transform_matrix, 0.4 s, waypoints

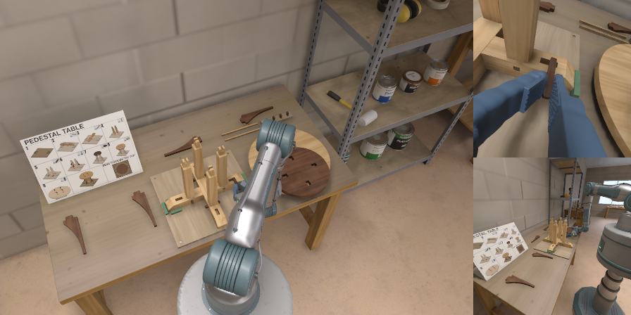R 507 -274 809, 84 -2 -54, -1 -100 1, 9. Base. Camera -342 190 2247, 55 -29 -79, -44 -90 2
matrix: 0.542 -0.013 0.840 0.507 0.002 -1.000 -0.016 -0.274 0.840 0.010 -0.542 0.809; gripper: 0.009
base: 0.000 0.000 0.000

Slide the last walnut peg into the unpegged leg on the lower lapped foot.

matrix: 0.542 -0.015 0.840 0.480 -0.001 -1.000 -0.016 -0.227 0.840 0.008 -0.542 0.789; gripper: 0.007
